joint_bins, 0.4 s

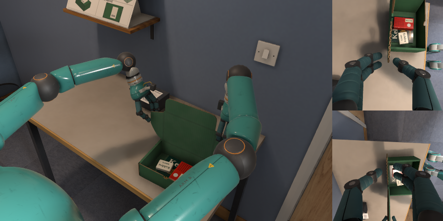R joints 118 52 -80 51 100 -97 -155, 652 -249 219, -2 1 -100, -100 0 2, 24, tips 0 -21 145, 12 20 146, -12 20 146. L joints 109 42 -69 51 -67 80 -149, 656 64 171, -2 -47 -88, -100 1 2, 24, tips 0 20 145, 12 -20 146, -12 -21 146. Torso joints 406. Base. Camera -71 -435 871, 68 40 -61, 52 -85 2

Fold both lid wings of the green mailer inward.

121 128 121 133 131 140 130 48 128 128 128 128 128 128 128 128 128 122 119 127 123 126 121 126 48 128 129 128 128 128 129 128 129 128 129 128 128 128
